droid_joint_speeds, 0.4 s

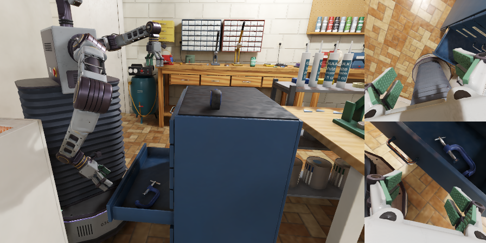R joints 139 114 113 114 -63 -71 -44, 21 -348 470, 60 -19 -78, -29 -96 1, 100. L joints 96 16 -79 91 -84 103 -103, 505 -53 986, 0 0 -100, 0 -100 0, 112. Torso joints 210. Camera -257 -1249 1091, 61 72 -33, 77 -64 2

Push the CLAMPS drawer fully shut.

[0.06, 0.14, 0.03, -0.16, 0.09, 0.04, 0.04, 0.11, 0.00, 0.00, 0.00, 0.00, 0.00, 0.00, 0.00, 0.00, 0.000]
